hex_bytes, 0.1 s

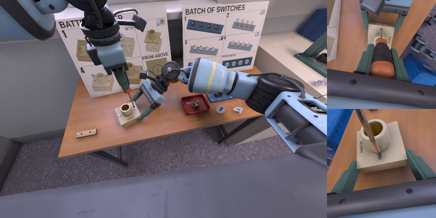R -114 399 258, -71 57 -41, -50 1 87, 86. L -122 240 254, 0 100 0, 40 0 -92, 29. Camera 426, 0 84 54, 100 0 0

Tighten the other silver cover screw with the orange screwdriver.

8008008008008008004DA800800800803805537FD3
